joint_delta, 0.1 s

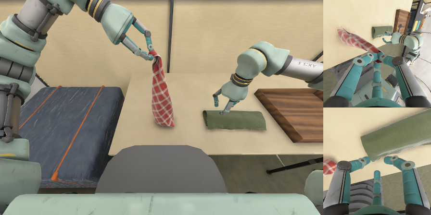R joints 102 58 -98 116 -118 109 -17, 433 -292 130, 0 1 -100, -77 -64 0, 38, tips 0 -27 147, 23 14 147, -23 13 147. L joints 97 35 -59 97 -92 97 -19, 471 39 365, 0 -71 -71, 50 -61 61, 0, tips 0 7 147, 4 -2 147, -10 -6 147. Torso joints 278. Base. Head 0 50. Camera 103 -1 528, 64 0 -77, 0 -100 0

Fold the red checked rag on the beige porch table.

Rt500500500i500500500m500500500 L440578501545509489446503t500486492i484509489m517510490 B500500500
